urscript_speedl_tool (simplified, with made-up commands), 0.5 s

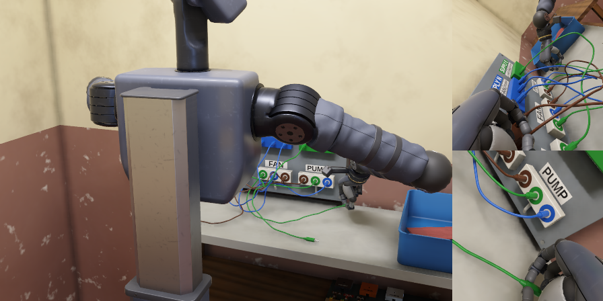R 370 626 1469, 8 100 4, -10 -3 99, 0, tips 18 36 105, 19 56 107, 6 45 62, -10 43 56, -22 42 51. L 17 466 1685, 40 91 10, -86 34 38, 0, tips 19 -39 106, 19 -52 109, 6 -45 62, -10 -42 56, -22 -42 51. Base. Camera 673, 0 28 96, 100 2 0

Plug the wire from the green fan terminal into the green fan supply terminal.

right: speedl(in_tool([0.000, 0.000, 0.000, 0.00, 0.00, 0.00]), a=5)
right: rq_move(254)
right: set_thumb([0.000, 0.000, 0.000])
right: set_index([0.000, 0.000, 0.000])
right: set_middle([0.000, 0.000, 0.000])
right: set_ring([0.000, 0.000, 0.000])
right: set_little([0.000, 0.000, 0.000])
left: speedl(in_tool([0.000, 0.000, 0.000, 0.00, 0.00, 0.00]), a=5)
left: rq_move(255)
left: set_thumb([0.000, 0.000, 0.000])
left: set_index([0.000, 0.000, 0.000])
left: set_middle([0.000, 0.000, 0.000])
left: set_ring([0.000, 0.000, 0.000])
left: set_little([0.000, 0.000, 0.000])
set_base([0.000, 0.000, 0.000])
